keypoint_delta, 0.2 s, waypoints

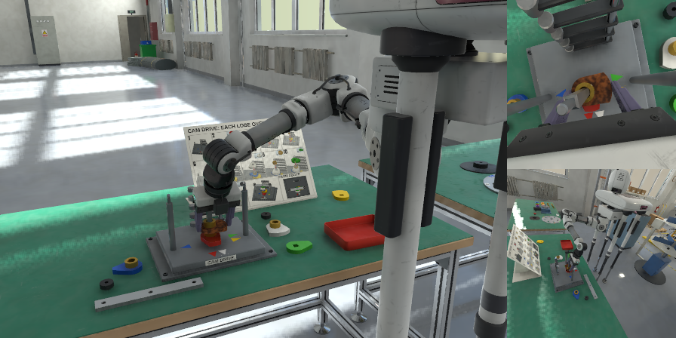R -114 479 1041, -15 92 37, 92 0 39, 71. Base. Camera 1383, -1 30 95, 100 2 0

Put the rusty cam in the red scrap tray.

R500487499514500506484500494 B500500500
